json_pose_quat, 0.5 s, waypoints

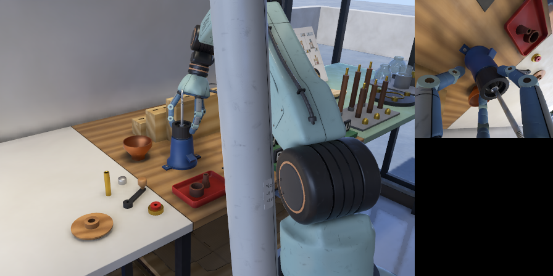R 522 -151 117, -8 33 -94, -23 91 34, 66, tips 0 -47 147, 36 16 150, -33 17 150. Base. Camera -306 468 552, 69 -59 -42, -64 -77 3
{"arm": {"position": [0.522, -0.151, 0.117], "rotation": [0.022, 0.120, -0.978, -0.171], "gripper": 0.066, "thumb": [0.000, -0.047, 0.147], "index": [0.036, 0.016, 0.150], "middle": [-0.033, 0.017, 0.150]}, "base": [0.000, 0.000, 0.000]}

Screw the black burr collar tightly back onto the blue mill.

{"arm": {"position": [0.500, -0.143, 0.113], "rotation": [-0.080, -0.452, -0.876, -0.150], "gripper": 0.052, "index": [0.019, 0.012, 0.147], "middle": [-0.017, 0.011, 0.147]}}
